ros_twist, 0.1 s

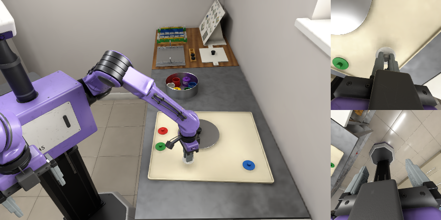R 402 -137 369, 0 0 -100, 0 -100 0, 94. L 456 370 60, 0 0 -100, 88 -47 0, 14. Base. Camera 840 -132 857, -54 54 -64, 74 67 -6

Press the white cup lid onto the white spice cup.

right_twist: {linear: {x: 0.000, y: 0.000, z: 0.000}, angular: {x: 0.00, y: 0.00, z: 0.00}}
right_gripper: {position: 0.094}
left_twist: {linear: {x: -0.156, y: 0.134, z: 0.071}, angular: {x: 0.03, y: -0.03, z: 0.09}}
left_gripper: {position: 0.000}
cmd_vel: {linear: {x: 0.000, y: 0.000}, angular: {z: 0.00}}
